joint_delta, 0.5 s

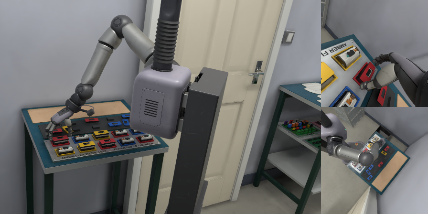R joints 121 27 21 119 -3 14 -61, 435 -56 895, 0 0 -100, 67 74 0, 64, tips 13 0 105, 20 77 105, 6 77 105, -9 36 47. Torso joints 835. Base. Camera -201 1023 1626, 21 -89 -41, -95 -28 13

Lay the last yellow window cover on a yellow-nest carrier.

R578536408534605584578501t500500500i500501500m500501500r500498507 B500500500
